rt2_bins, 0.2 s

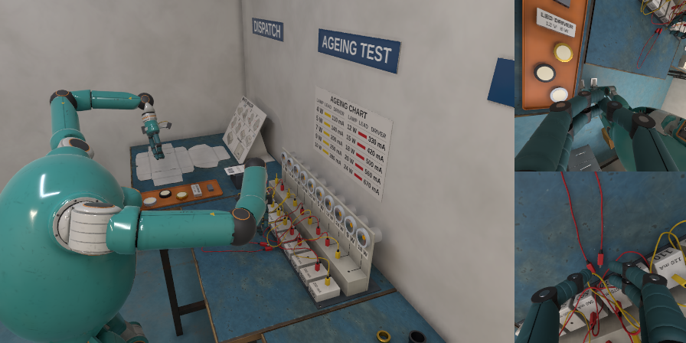R 554 -92 82, 5 -2 -100, 65 76 2, 23, tips 0 -21 145, 12 20 147, -12 20 147. L 360 395 230, -2 -51 -86, -3 -86 51, 0, tips 0 5 144, 12 -3 146, -12 -3 146. Base. Camera 36 -984 824, 44 78 -45, 86 -51 -3

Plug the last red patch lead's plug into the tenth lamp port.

0 128 129 123 127 130 131 208 128 128 128 128 128 128 128 128 128 128 128 128 128 128 128 254 128 128 128 128 128 128 128 128 128 128 128 128
